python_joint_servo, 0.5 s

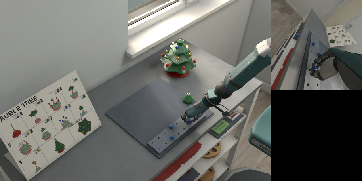R joints -42 10 138 -7 -22, 383 292 49, 21 -12 -97, 51 86 0, 10, tips 15 34 124, 24 60 125, 6 60 125. Torso joints 585. Camera -146 1190 1195, 52 -52 -68, -71 -71 0
arm.servo_j([-0.731, 0.179, 2.404, -0.124, -0.389])
arm.gripper.move(0.010)
arm.move_thumb(0.015, 0.034, 0.124)
arm.move_index(0.024, 0.060, 0.125)
arm.move_middle(0.006, 0.060, 0.125)
torso.move(0.585)

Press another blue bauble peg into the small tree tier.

arm.servo_j([-0.562, 0.030, 2.316, 0.109, -0.387])
arm.gripper.move(0.000)
arm.move_thumb(0.017, 0.051, 0.118)
arm.move_index(0.022, 0.051, 0.122)
arm.move_middle(0.006, 0.051, 0.122)
